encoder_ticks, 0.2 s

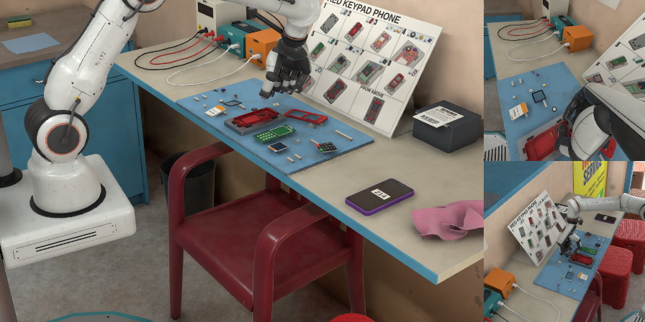R joints -1 31 80 0 83 -71, 628 109 58, -46 -5 -89, 62 70 -36, 2, tips 25 50 154, 26 84 156, 9 62 104, -14 57 93, -30 55 84. Torso joints 449. Base. Camera -131 -1332 791, 37 79 -49, 90 -44 -2
2035,2402,2954,2049,2989,1244,2,25,50,154,26,84,156,9,62,104,-14,57,93,-30,55,84,449,0,0,2048

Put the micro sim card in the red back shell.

2013,2369,2991,2024,2910,1390,2,25,50,154,26,84,156,9,62,105,-14,58,94,-29,55,85,449,0,0,2048
